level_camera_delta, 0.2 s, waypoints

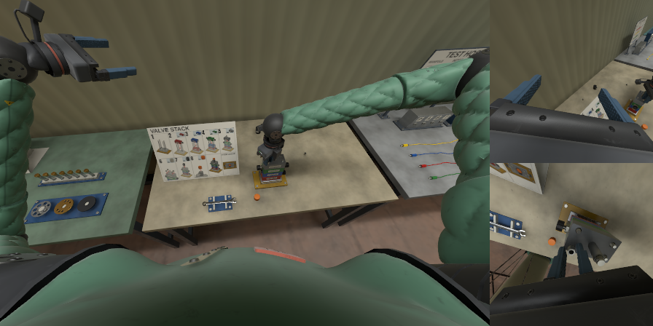R 106 602 424, 0 100 0, 76 0 65, 20. L -361 212 508, 53 30 79, 72 34 -61, 110. Base. Head 1 55. Camera 810, 0 82 57, 100 0 0

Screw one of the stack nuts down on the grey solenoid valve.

R500500499500500500480 L500500500500500500500 B500500500
